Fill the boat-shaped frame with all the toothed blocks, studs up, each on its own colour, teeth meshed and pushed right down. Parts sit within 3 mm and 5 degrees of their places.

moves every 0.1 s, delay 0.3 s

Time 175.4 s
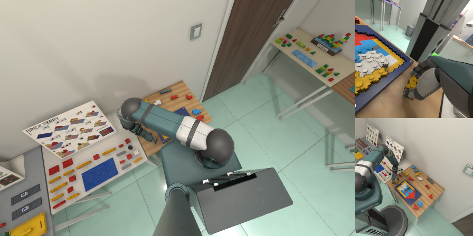C564 R453740327522595520568500426046t515516624i521577625m504578625e456612317

hold
R499500499501501499500
R499500498
R499500499501501499500
hold
R500500500
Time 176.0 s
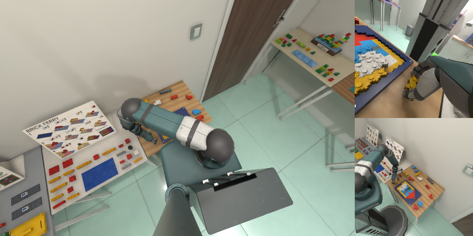C564 R453740326523595521567500426047t515516624i521578625m504578625e456612317

hold
Rt501504500i500495500m500493500
Rm500494500
Rm500494500
Rt500505500i499495500m500495500
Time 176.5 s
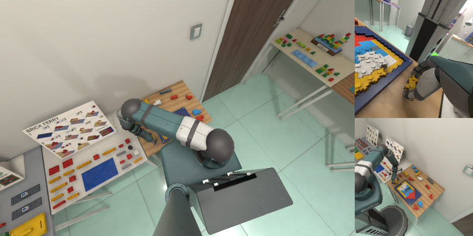C564 R453740326523595521567500425047t515516624i521578625m504578625e456612317

Rt500507500i499493499m500494500
Rt501509500i499492499m500493500
Rt501512499i499491498m501493499
Rt501514498i500492498m501491497
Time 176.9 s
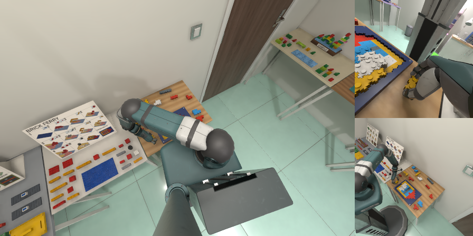C564 R453740326523595521567500425041t516517625i521574626m504572626e456612317

Rt500515498i500494499
hold
hold
R500495500
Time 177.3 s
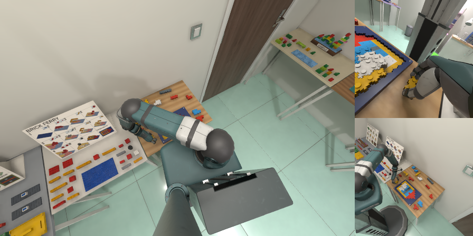C564 R453740326523595521567500425038t517517625i521571625m504570626e456612317

R502489501
R510483507499502501500
R520481513498505501500
R530485521498508501500
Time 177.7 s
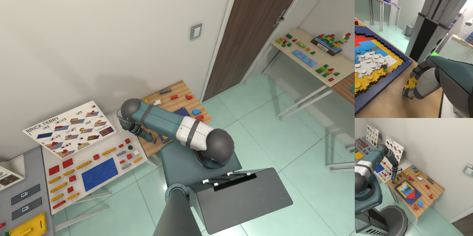C564 R453738326523595521567501425038t517517625i521571625m504570626e456610317

R536491525497510501500
R530495520497508501500
R519497512498505500500
R509498504
